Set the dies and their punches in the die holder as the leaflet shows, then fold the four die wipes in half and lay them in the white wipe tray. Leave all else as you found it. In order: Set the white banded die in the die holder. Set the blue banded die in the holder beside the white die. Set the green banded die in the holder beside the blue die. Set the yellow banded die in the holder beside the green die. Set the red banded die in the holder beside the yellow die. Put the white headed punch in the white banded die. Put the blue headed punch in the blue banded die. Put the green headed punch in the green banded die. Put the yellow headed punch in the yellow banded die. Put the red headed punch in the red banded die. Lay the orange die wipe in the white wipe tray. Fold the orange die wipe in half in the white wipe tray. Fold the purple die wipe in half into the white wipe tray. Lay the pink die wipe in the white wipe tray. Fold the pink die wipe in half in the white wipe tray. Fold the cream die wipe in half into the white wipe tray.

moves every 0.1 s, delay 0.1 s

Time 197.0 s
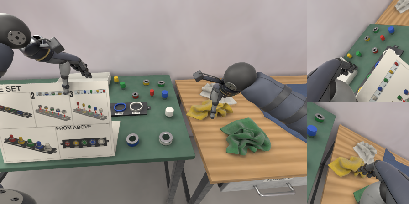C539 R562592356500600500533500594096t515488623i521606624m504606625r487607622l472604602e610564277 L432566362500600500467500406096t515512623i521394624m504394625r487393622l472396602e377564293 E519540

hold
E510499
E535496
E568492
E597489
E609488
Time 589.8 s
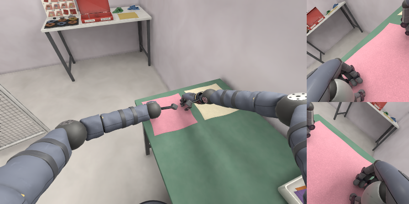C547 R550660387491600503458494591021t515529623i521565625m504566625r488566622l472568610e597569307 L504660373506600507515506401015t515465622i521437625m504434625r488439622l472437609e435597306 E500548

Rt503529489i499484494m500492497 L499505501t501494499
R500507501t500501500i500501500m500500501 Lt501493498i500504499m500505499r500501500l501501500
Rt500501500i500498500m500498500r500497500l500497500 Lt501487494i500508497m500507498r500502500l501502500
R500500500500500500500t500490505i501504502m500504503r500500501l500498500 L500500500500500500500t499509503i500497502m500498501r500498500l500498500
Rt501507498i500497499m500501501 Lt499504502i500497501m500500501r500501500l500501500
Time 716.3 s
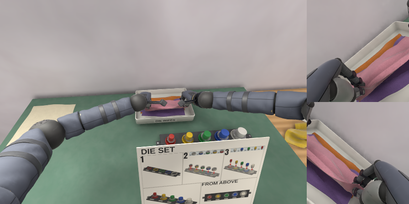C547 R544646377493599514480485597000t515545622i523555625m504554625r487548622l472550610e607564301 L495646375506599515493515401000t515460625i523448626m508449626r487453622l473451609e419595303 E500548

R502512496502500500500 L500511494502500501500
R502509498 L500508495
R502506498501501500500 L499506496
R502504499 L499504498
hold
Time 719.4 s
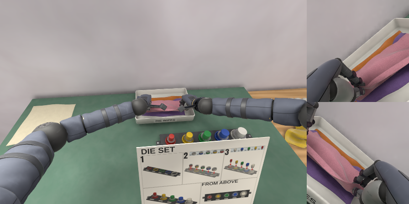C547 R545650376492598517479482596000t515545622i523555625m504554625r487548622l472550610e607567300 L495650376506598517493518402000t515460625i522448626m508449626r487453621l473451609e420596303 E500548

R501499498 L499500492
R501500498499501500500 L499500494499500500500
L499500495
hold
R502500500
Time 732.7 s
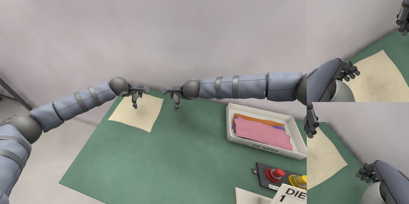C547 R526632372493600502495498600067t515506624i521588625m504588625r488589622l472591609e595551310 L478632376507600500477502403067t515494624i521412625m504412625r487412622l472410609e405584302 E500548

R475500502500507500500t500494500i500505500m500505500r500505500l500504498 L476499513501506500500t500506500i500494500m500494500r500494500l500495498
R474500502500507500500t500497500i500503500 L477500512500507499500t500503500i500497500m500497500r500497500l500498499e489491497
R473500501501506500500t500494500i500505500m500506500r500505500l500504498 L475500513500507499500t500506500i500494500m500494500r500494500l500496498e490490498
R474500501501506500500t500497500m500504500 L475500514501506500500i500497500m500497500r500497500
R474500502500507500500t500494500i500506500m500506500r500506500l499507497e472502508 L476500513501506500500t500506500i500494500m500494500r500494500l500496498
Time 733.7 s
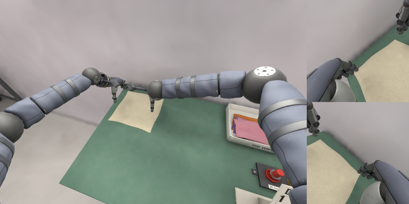C547 R501633374494600504517497598093t515492624i521601625m504601625r487601622l472600605e570557318 L455633389507600500456503410093t515507624i521399625m504399625r487399622l473402606e398579300 E500548

hold
L500500500
R500500500 L500500500
hold
hold
R500502500 L501501500
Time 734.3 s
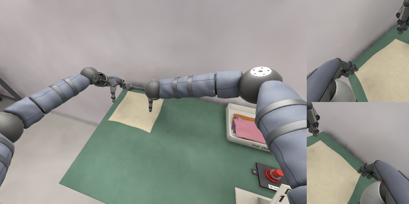C547 R500633374494600504518497598094t515492624i521601625m504601625r487602622l472601604e569557318 L454633390507600500455504411093t515508624i521399625m504399625r487399622l472399604e398579300 E500548

R501504501 L501504501
R501508502 L501508502
R501512502 L501512503499501500500
R501516503 L501517504
R501519504500501500500e494509500 L502520505500501500500
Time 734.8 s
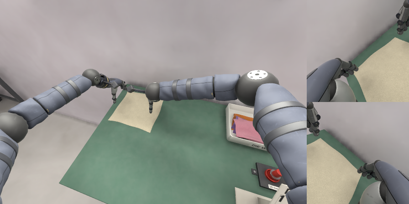C547 R501638375494600504518497598094t515492624i521601625m504601625r487602622l472601604e568561318 L455638391507600499455503411093t515508624i521399625m504399625r487399622l472399604e401581301 E500548

R502521505e493510500 L502521505
R502521505e494512499 L502521505
R501521504500501500500 L502521505
R501522502 L502521504500501500500
R501522502 L501521503
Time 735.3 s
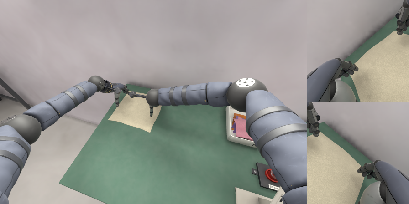C547 R502650377494600504520498598094t515492624i521601625m504601625r487602622l472601604e564567317 L456650394508600499454503412093t515508624i521399625m504399625r487399622l472399604e407586303 E500548

R501521502 L501521502
R501518501 L500518501
R500513501 L500513500
R500509500 L500509500
R501505500 L501506500
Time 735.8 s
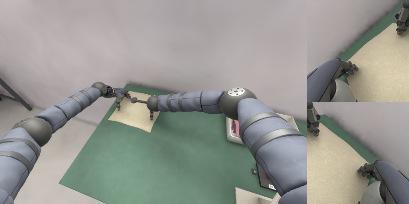C547 R502659378494600504520497598094t515492624i521601625m504601625r487602622l472601604e562573316 L456659394508600499453503412093t515508624i521399625m504399625r487399622l472399604e412590303 E500548

R501502500
hold
R500500500
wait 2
R500502500 L500502500
R500504500 L500503500
R500505500 L500504500
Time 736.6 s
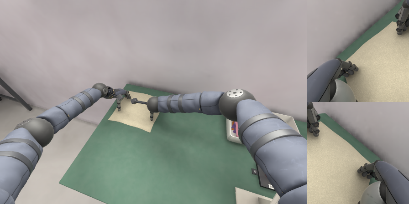C547 R502660378494600504520497598094t515492624i521601625m504601625r487602622l472601604e562574316 L456659395508600499453503412094t515508624i521399625m504399625r487399622l472399604e413590303 E500548

R500506500 L500505500
Rt501501500
Rt501502500 L500505500
hold
Rt501504501i500498500m500499500r500497499l500498501 L500506500t500498500i500502500r500503500
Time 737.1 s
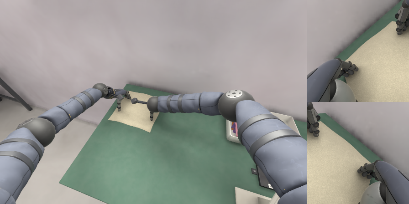C547 R502660379494600504520498598095t515491624i521601625m504601625r487602622l472601604e561574316 L456660395507600499453503412094t515508624i521399625m504399625r487399622l472399604e414590304 E500548

Rt501511502i500495501m500497500r500493499l500495502 Lt500490502i499505501m500503500r500506500l500505502
R500506500t501519503i500491502m500494501 Lt501480503i499510502m500505500
Rt501522503i500491502m500493501r500496500 Lt501474503i499512502m500508501r500504500l500504502
R500506501t501524503i499492501m500493501l500499501 Lt501471502i500511501l500502501
Rt502533500i499488500m500491500 L501506502t501461499i500514500m500509500
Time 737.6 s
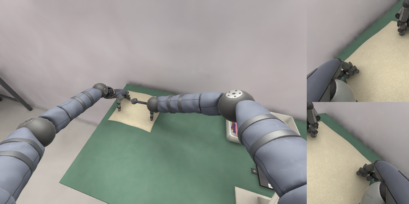C547 R502660379494600504520498598082t514497625i521592627m504598626r488595621l472596606e561574317 L456660395507600499453502412080t515502625i520410627m504404626r487405622l472404606e414590305 E500548

Rt503538498i499487500m500490500r500499500 Lt502462497i500512500m500508500r500502500l500502501
Rt503540496i500487500m500491500r500498500l501498501 Lt502462495i500511499m500508499r500503500l500502501
R503507506t504538493i500490498m500492499r500496500l501496501 L502507504t502472493i500509497m500510498r500507500l501505502
Rt501490498i501512498m500502500r500497500l500498501 Lt499524498i501486498m500496500r500501500l500501501
R500503503499500500500t500476498i501516498m500505500r500499500 L500503503499500500500t499539500i501482499
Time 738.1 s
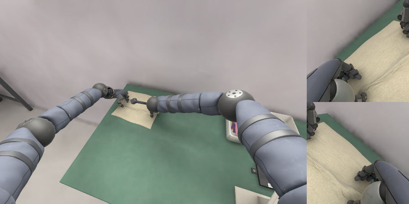C547 R501660378493600503520498598033t516531624i520574626m504585625r488592621l473592608e561574317 L456660395507600499453503412026t517463622i520427625m504417624r487410622l472408608e414590304 E500548

Rt499462499i501521499m500510501r500501500 Lt498536502i501477500m500489502
R499502498500500500500t499470497i500508499m500508500 Lt499527498i500492499m500495500l500499500
Rt500492499i500502500 L498504498500500500500t499517498i500499500m500498500
R499502501t500505501m500506500 Lt500511498i500502500
Rt500510502i500499500 Lt500499500
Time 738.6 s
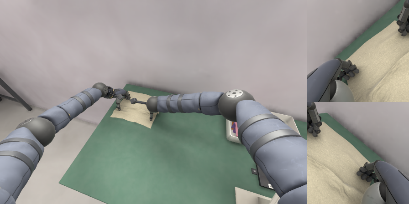C547 R501660378494600503520499598084t515493623i521593625m504592625r488592621l472593608e561574316 L456660395507600499453502412085t515507623i521407625m504407625r487408622l472407608e413590304 E500548

R501502501t500505501i500501500m501506500r500501500l500502499 L500503500t500497501i500501500m500499500r500501500
R500504501t500502501i500501500m501506501 L500505500t500494501m500499500r500500499
R500505501 Lt500495501i500499500r500499500l500499499
R500506501r500501500 L500506500t500494501r500498500l500498499
R500507501l500502499 Lt500494501m500501500
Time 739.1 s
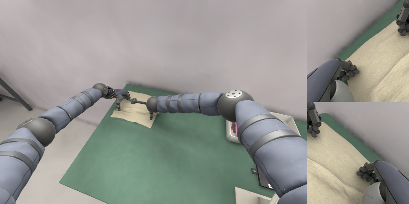C547 R501660378493600503520498598078t515500624i521593625m504593625r488593621l473592608e561575317 L456660395507600499453502412082t515504624i521408625m504406625r487408622l472407608e414590305 E500548

Rt500501500 Lt500494501
L501507501t500493501m499501501
Lt500492501m499502501l501501501
Rt500504500i500497500m500500501r500495500l499499501 Li500503500r500505500l501505502
Rt500513501i500492501m500496500r500493500l499498501 Lt501481501i499509500m500505500r500506500l500506502
Rt501523500i500487501m500493500l499497501 Lt502471500i499514500m500508500
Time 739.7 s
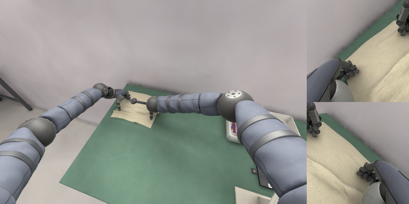C547 R501660379494600503520498598077t515500624i521592625m504593625r488591621l473591609e561575317 L456660396507600499453502412081t514504624i521409625m504406625r487409622l473408608e414590305 E500548

Rt501524500m500493500 Lt502468499i499514500m500509499r500504500l500502500
Rt502532497i500488499m500490499r500498500l500498500 L500507501t502465497i500513499m500511499r500504500l500501499
Ri500491499m500490500r500496500l500496500 Lt502474497m500509499r500507500l499504499
R502507505t502521497m500491500r500492500l500493500 Lt501483498i500503500m500505500l499501499
Rt501513498i500496499m500491500r500489500l500489500 L502506504t500498500i500495501m500500501r500501500l499499499
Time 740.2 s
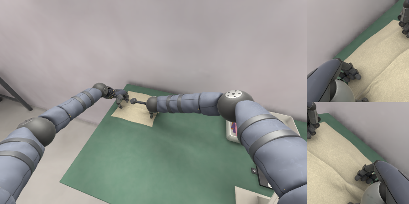C547 R501660378493600502519500598042t515521624i521574625m504583625r488584621l472585610e561575317 L456660395506600498453501411041t516479624i521428624m504419624r487417622l473418611e414590305 E500548

Ri500496499m500492500r500487500l500488500 Lt500509501i500488501m500496501r500496500l500495499
Rt499497501i500497500m500494501r500490500l500491500 Lt499512500i501487500m500494501r500494500l500494500
R501506499t499496501i500499500l500495500 Lt499512500m500494501
Rt499495501i500500501r500497500l500497500 L500506499t499512500m500495501
R501507497r500498500l500497500 Lt500512500i500499500m500495500
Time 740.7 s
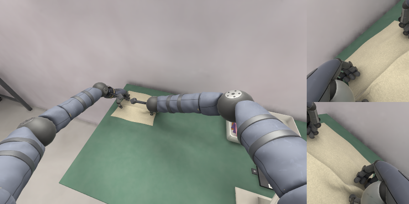C547 R501660379493600503519498598030t516527623i521570625m505576625r488569621l472572610e561575316 L456660395507600498453502412057t515487624i521414625m504416625r487413622l472411609e414590304 E500548

Rr500498500 Lt500512500m500495500
Rt499496501m499497501r500498500 Lt500512500
Rt499495501 Lt500513499
Lt500513499m500501500
Rm499496500l500499500 Lt501513499m500502500
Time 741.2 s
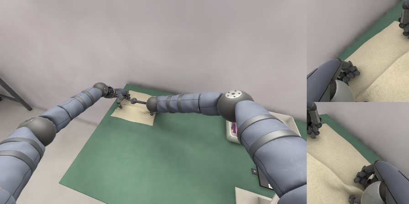C547 R501660379493600504519498598032t516526623i521570625m505575625r488567621l472569610e561574316 L456659395507600499453502412064t515491624i521413625m504411625r487413622l472411609e414590304 E500548

Lt501508500i500501500m500501500r500502500l500501500
Lt501496501i500504500m500501500r500505500l500505500
Lt501489500i500507500m500502500
R501507497t499496501i500501500m500497500l501500500 Li500505500r500502500l500501500
Rt499495501i500502500m500498500r500503500l500504500 Lt500496500i500499500m500501500r500498500l500497500
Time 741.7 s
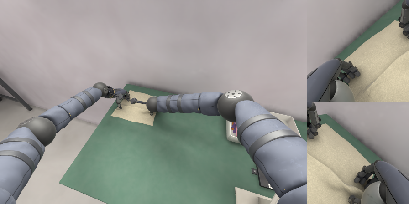C547 R501660379493600504519498598032t516526623i521570625m504576625r488567621l472568610e561575316 L456660395507600498453502412059t515490624i521419625m504412625r487417622l472416609e414590304 E500548

R500506497t499494501i500504500m500499500r500507500l500508500 Lt500503500i500493500m500499500r500494500l500494499
Rt499493501i500504500m499499500r500509500l500509500 Lt500506500i500492500r500493500l500494499
R500507498t499492501 Lt500507500
Rt499491501 Lt500507500m500498500
R501506497t499490501 Lt500507500
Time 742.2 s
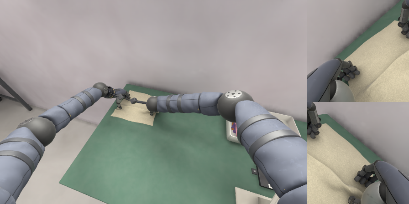C547 R501660379493600503519498598036t516525624i521575625m504576625r488576621l472578610e561575316 L456660395507600498453502412065t515492624i521411625m504412625r487410622l472408608e414590304 E500548

Rt499489501 Lt500507500m500498500
Rt499488501m499499501 Lt500508500
Rt498488501
Rt498485501i500503500m499502501r500503500l500503499 Lt500510499i500498500m500499500r500499500l500499500
Rt498486500m499503501
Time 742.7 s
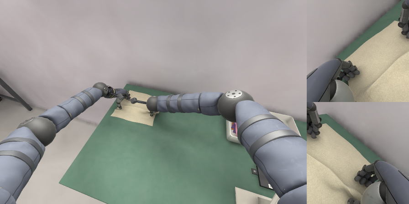C547 R501660379493600503519498598042t515519624i521575625m504576625r488576621l472578610e561574316 L456659395507600498453502412068t515494625i521411625m504410625r487410622l472408608e414590304 E500548

R501506497t498486500 Lt500511499
Rm500504501l500501500 L498505498t500511499
Rt499487500i500503500m500507501r500503500l500503500 Lt500513499i500498500m500498500r500498500l500498499
Rm499508501
Rt500487499i500506500m499512500r500506500l501503500 Lt500511498i500497500m500497500r500497500l500496499
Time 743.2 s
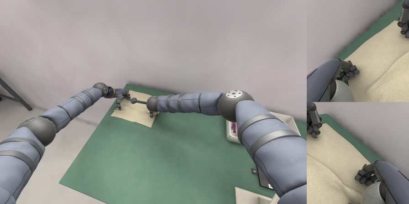C547 R501660379493600503520499598054t514509625i521580625m504578625r488581621l472583609e561574316 L456660395507600498453502412077t515501624i521408625m504409625r487408622l473409609e414590304 E500548

R501505498m499512500r500504500 Lt500509499m500496501
Rm500512500l500502500 Lt501508499
R500505499i500499500m500505501r500499500 Lt501506499m500496501
Rt501512501i500493500m500498501r500493500l500495500 Li500501500m500499500r500501500l500501500
Rt502527499i500487499m500493500 Lt500495501i500504501m500502500r500507500l500506502
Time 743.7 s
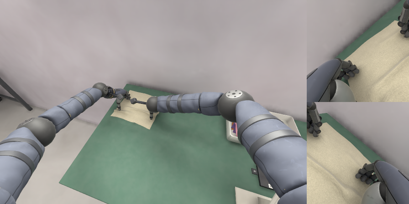C547 R501660378493600503520499598066t515502624i521582625m504584624r488583621l473584609e561574316 L456660395507600499453502412081t515503624i521406625m504407625r487406622l472405607e414590304 E500548

Rt503541494i499481497m500489499 Lt500488502i500507501m500504500
Rt502536495i499487498r500497500l500497500 L500505499t500486502i500507501m500504500
R501506502t502524495i500494499r500499500l500499500 Lt501489501
R500506501t500494502i500507502m500502501r500503500l500501501 L500505501t500494500i500498500m500499500r500497500l500498499
Rt498474504i501518502m500510502r500509500l500508501 Lt500500499i500493499m500497500r500493500l500496499
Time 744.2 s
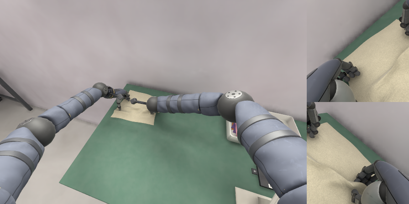C547 R501660378494600503520498598018t517537620i521566624m504574623r488577621l473579609e561575316 L456660395507600498453501412073t515499625i521414626m504409625r487413622l472411609e414590304 E500548

Rt498469504i500521501m500513502r500511500l500510500 L500504500t500502499i500491499m500496500r500492500l501495499
Rt498473502i501521501m500514502l500506500 Li500494499m500495500
Rt499475501i500514500m500513502l500504499 Lt500503500l500497499
Rt498476500i500503500m500510501 Lt500502500m499495500
Rt498477499i500498500m500509501l500501500 Lm499495500
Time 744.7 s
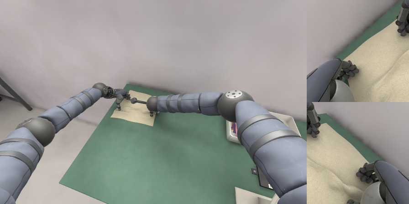C547 R501660379493600503520498598061t516512624i521591625m504586625r488587621l473589609e561575316 L456660395507600498453502412080t515501625i521405625m504406625r487405622l473405607e413590304 E500548

Rt498480498m500508501 Lm499496500
Rt498484498m500507501
Rt499489498i500502500m500509501r500503500l500503499 Lt501504499i500499500m500495500r500498500l500499499
R500506500t500500501i500499500m500505501r500502500l500501500
Rt501511502i500497500m500499501r500495500l500495500 Lt501505499
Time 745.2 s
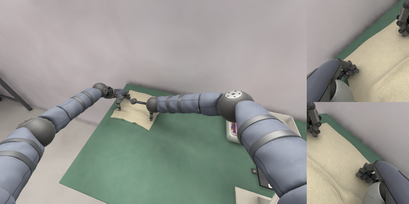C547 R501660378494600504520498598083t514491622i521589625m504589625r487589621l472591609e561575316 L456660395507600498453502412083t515501624i521404625m504401625r487403622l473405607e413590304 E500548

R500505500t501521503i500492500m500496501
Rt502528501i500489500m500494500 L500504501t501505499m500500501
Rt502527501i500490500m500493500r500497500l500499500 Lt501505500
Rt501522500i500495500m500494500r500499500 L500505500t501507499i500498500m500499500r500499500l499495498
R501507502t501510500i500505500m500499500r500504500l500504500 Lt500505500
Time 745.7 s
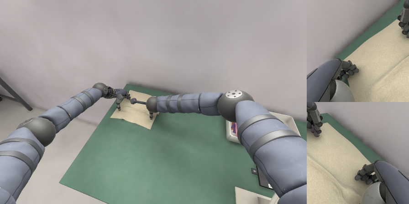C547 R501660378493600502519499598059t514506625i521576625m504585625r488582621l472585609e561575317 L456660395507600499453502412087t515505624i521404625m504401626r487403622l473406607e414590305 E500548

Rt501498500i500514501m500506501r500509500l500507499
Rt501494499i500516500m500508500r500511500l500509498
Rt501494500m500510501r500507500 Lt500503499m501500500
Rt501494499m500512500
Rt501494500m500511501
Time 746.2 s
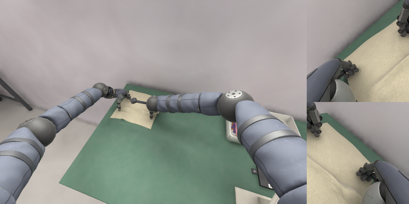C547 R501660378493600502520499598072t514503625i521593625m504588625r487593622l472595607e561575316 L456660395507600499453502412089t515506624i521402625m504401625r487402622l472401605e414590304 E500548

Rm500511501 Lm500501500
R500507499t501494500 Lt499502500
Rm500509501 Lm500501501
Rt501490499i500503500m500512500r500503500l500503499 Lt499503500i500499500m500499501r500498500l500499499
R500507499t501489499m500512500
R500506499t501489498m500512500r500503500
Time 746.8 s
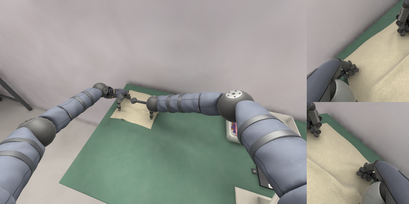C547 R501660379493600503520499598079t515500625i521595625m504594625r487595622l472596607e561575316 L456660395507600499454502411089t515505625i521401625m504401626r487401622l472402606e414590304 E500548

R501505500m500512500
Rt501493498i500503500m500515499r500504500l500503498 Lt499506498i500498500m500497499r501498500l500496498
Rt500496499m500515499r500503500
Rt499502501m500514499 Lt499507498
R501504502t499505502 Lm500498500
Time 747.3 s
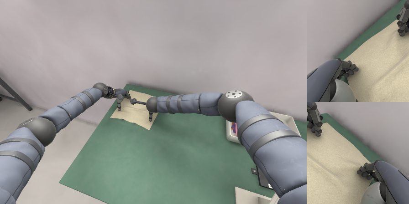C547 R501660378494600503520498598096t516489623i521599625m504601625r487599622l473596606e561575316 L456660395507600499453502411091t515506625i522399625m504399625r488399622l473402606e414590304 E500548

Rt499502501i500503500m500512499r500503500l499506497 Lt500508498i499499500m500497500r500498500l499497498
Rt499502501
Rm500506499
Rt499502501m500505499r500501500 Lt500506498m500497500
Rm500503499 Lt500503499
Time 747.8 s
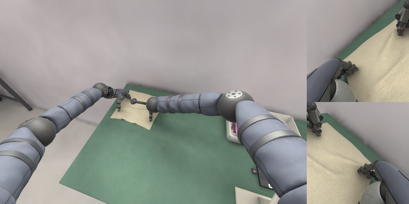C547 R501660378493600503520499598096t516490624i521602625m504608625r487602622l473600605e561575316 L456660395507600499453502412096t515512623i521398625m504397625r488397622l473402605e414590304 E500548

Rt499502501m500502500 Lt500502499
Rt499504501i500498500m500500501r500496500l500499501 Lt499500500
Rt499509502i500496501m500497501 Lt500499500
Rt500514503i500494502m500495501 Lt500498501m500499501
Lt500497501
Rt500511502 Lm499499501
